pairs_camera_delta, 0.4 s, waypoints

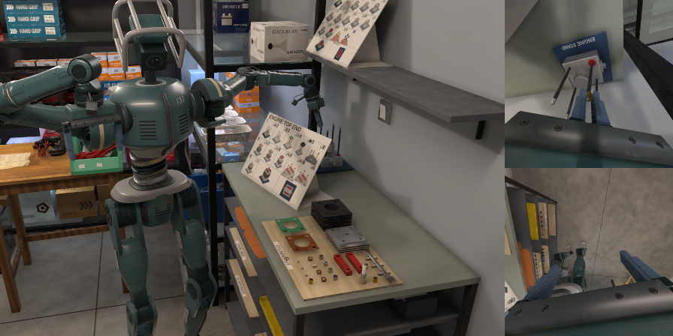R -400 -45 1166, -1 92 40, -82 22 -53, 110. L 315 -206 2115, 32 90 30, 23 -38 90, 11. Base. Camera 842, 1 -92 -40

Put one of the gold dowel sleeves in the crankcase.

R: position x=+0 y=+0 z=+0 | L: position x=+0 y=+55 z=+24 rotation rx=+0.4 ry=-0.2 rz=+0.4 grip=-2 | base forward=+0 left=+0 turn_left=+0.0
